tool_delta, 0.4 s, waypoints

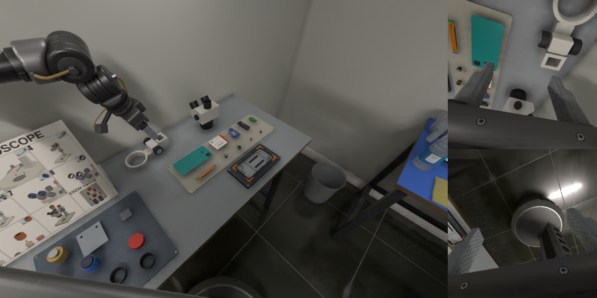R 447 254 211, 0 100 0, 55 0 -84, 110. L -262 434 468, 21 95 23, -74 0 67, 72. Base. Head 7 48. Camera 1424, 0 75 66, 100 0 0

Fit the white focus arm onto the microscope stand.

R500500500 L480586618499507499500 B500500500
